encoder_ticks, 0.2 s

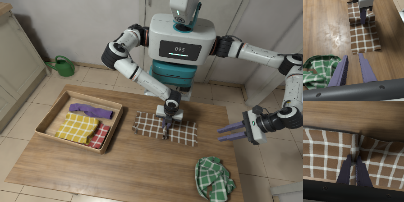R joints 107 8 -120 97 -74 62 -96, 413 -6 15, 0 0 -100, 6 100 0, 13. L joints 112 59 -113 87 -46 74 -73, 491 237 160, -2 -57 -82, -100 4 0, 30. Torso joints 305. Base. Camera 829 -77 800, -59 -3 -80, -14 99 6
3265,2137,686,3146,1201,2754,954,13,3318,2714,762,3034,1530,2888,1222,30,305,0,0,2048

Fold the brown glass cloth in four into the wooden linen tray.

3282,2146,702,3152,1217,2774,949,8,3318,2714,762,3035,1530,2889,1222,30,305,0,0,2048
